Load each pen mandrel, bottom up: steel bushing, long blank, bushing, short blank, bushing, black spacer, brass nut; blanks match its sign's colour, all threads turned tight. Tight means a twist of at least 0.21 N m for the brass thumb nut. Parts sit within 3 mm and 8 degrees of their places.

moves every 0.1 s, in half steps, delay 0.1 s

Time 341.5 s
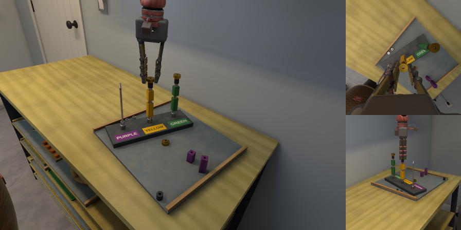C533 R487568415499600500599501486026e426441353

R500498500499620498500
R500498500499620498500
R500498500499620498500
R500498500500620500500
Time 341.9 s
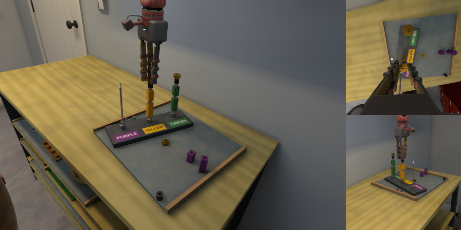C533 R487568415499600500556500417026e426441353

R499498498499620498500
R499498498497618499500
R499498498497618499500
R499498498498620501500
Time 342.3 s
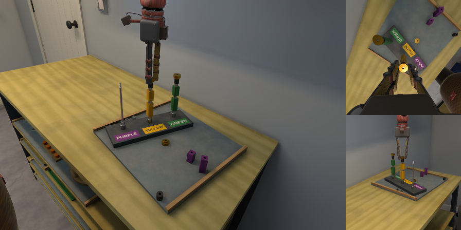C533 R487568415499600500476499403026e426441353

R499496498499620498500
R499496498499620498500
R499498498497620499500
R499496498498620501500
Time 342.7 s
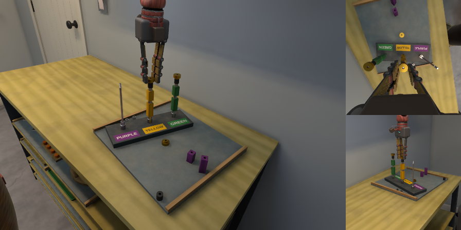C533 R487568415499600500412499453026e426441353

R499496498500620500500
R499498498499620498500
R499498498497612499510
R499496498498578501507
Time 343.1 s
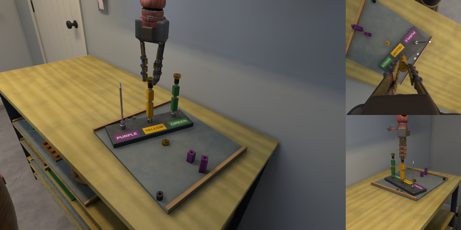C533 R487568415499600500406499534026e426441353

R499496498500530500500
R499496498502466499500
R499498498502414499500
R496498497500388500500
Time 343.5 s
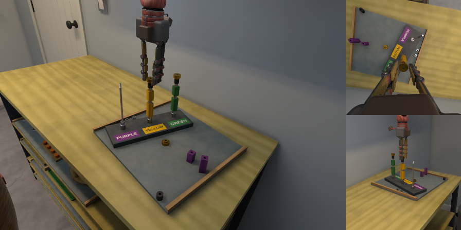C533 R487568415499600500408499540033e426441353

R496498497500382500500
R497496499502382499500
R499496498503382501500
R498496497501382502500
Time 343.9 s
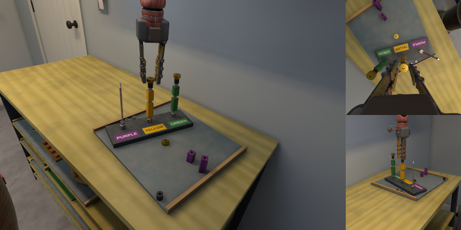C533 R487568415500600500408500460033e426441353

R498496497500382500500
R497496499502382499500
R497496499503382501500
R497498499501382502500
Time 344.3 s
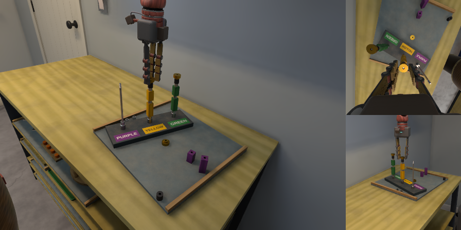C533 R487568415499600500467500405033e426441353

R499498498500382500500
R499498498502382499500
R499496498503382501500
R498496497503384501500
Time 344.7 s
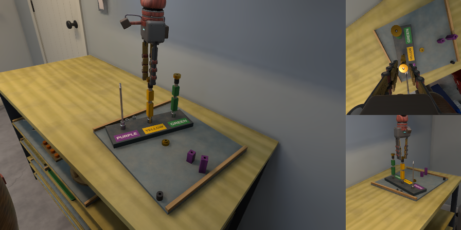C533 R487568415499600500548500412033e426441353

R499496498502384499500
R499496498502382499500
R497496499500382500500
R497496499500382500500
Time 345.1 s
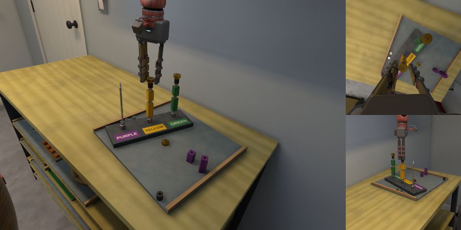C533 R487568415499600500597501475033e426441353

R497498499502382499500
R499496498503382501500
R498496497503390501482
R499496498500424500500
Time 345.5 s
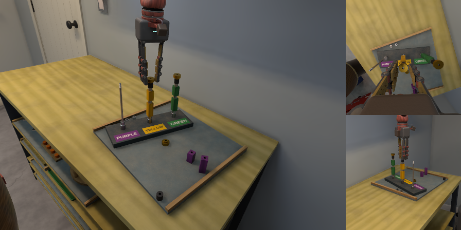C533 R487568415499600500584501554033e426441353

R497498499500462500500
R497498499500488500500
hold
hold
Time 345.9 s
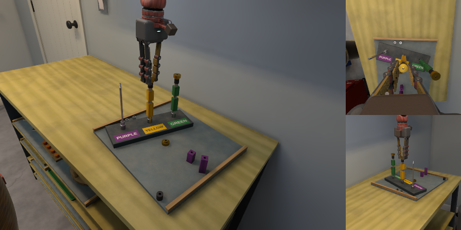C533 R487568415499600500567501574026e426441353

hold
hold
R499496498500546500500
R499496498499592498500
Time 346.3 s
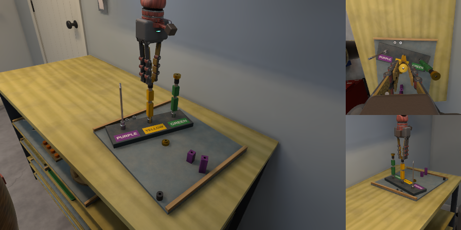C533 R487568415499600500569501573025e426441353

R499496498499616498500
R499496498497616499500
R499496498498618501500
R499496498498618501500
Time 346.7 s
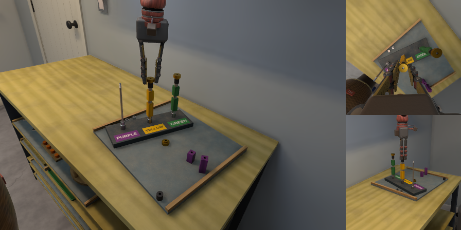C533 R487568415499600499600501502025e426441353

R499496498499618498500
R497496499497618499500
R497496499498618501500
R497496499499618498500
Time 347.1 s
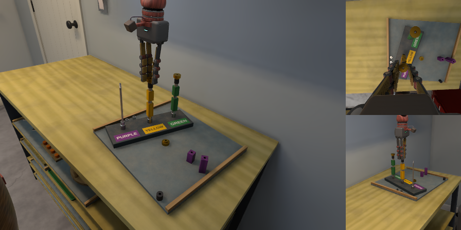C533 R487568415499600499569500428025e426441353

R497496499499618498500
R497496499499618498500
R497496499497618499500
R499496498498618501500
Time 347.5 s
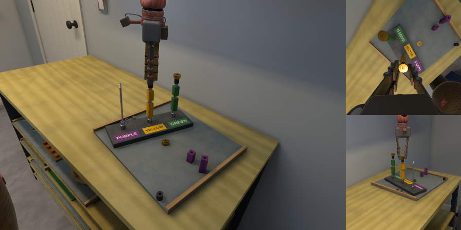C533 R487568415499600500494500400025e426441353

R499496498498618501500
R500496500497612499500
R499496498500486500500
hold
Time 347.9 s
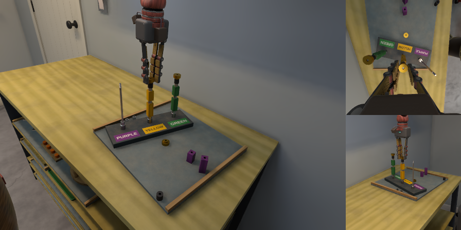C533 R487568415499600500427499431025e426441353

hold
hold
hold
R499496498502512499500
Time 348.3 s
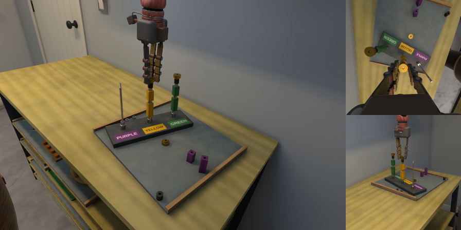C533 R487568415499600500451499413025e426441353

R499496498502526499500
R499496498500536500500
R499496498500536500500
R499496498500524500500
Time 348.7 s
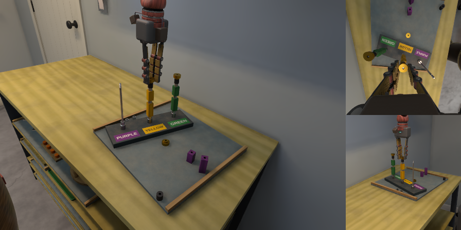C533 R487568415499600500437499423025e426441353

hold
hold
R499496498500502500512
hold
hold
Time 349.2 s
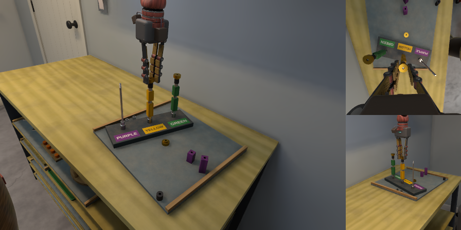C533 R487568415499600500432499427025e426441353

R499496498500496500500
R496496497500456500500
R496494497502412499500
R496492497502386499500
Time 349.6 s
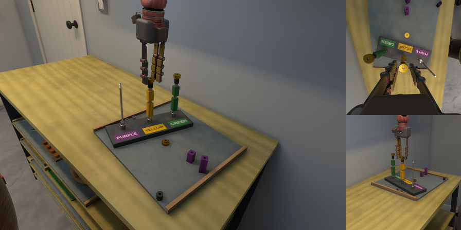C533 R487568415499600500439499420037e426441353

R498492497502382499500
R499492498502382499500
R499492498500388500500
R499494498500426500500
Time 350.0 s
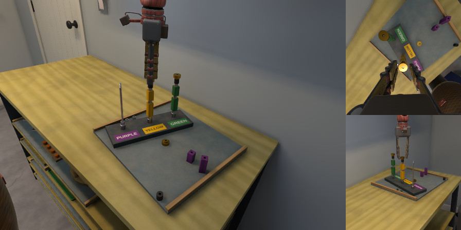C533 R487567415499600500516500401037e426440353

hold
hold
hold
R497482499
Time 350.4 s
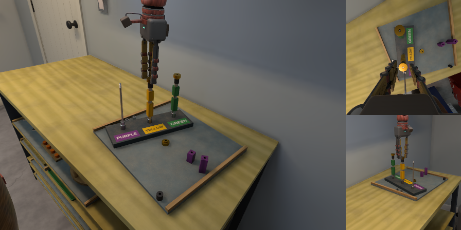C533 R487567415499600500546500411037e426440353

R498470497500500500492
R509470483500498500500
R521484463500494500500
R539502442500484500500
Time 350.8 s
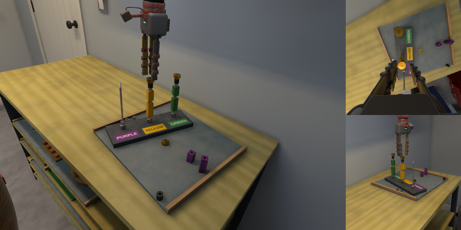C533 R488563413499600500547500412037e425439351

R551516423500474500500
R562528413500464500500
R564534414502458499500
R563540419501454497500
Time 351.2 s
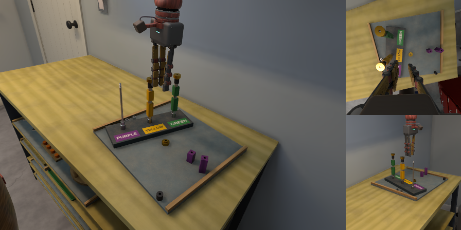C533 R500567398498600500564501423029e430439346

R564544426501452497500
R563548428499450498500
R566550429501450497500
R566550429500450496500
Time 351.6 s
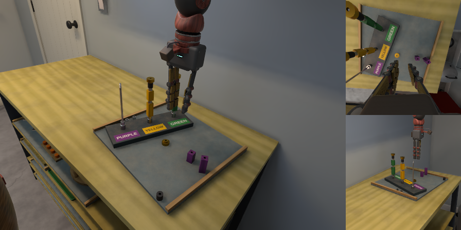C533 R513577383498600500586501449029e440445341

R563550428500454496500
R559548433501460497500
R555546438501468497500
R546542451499478498500
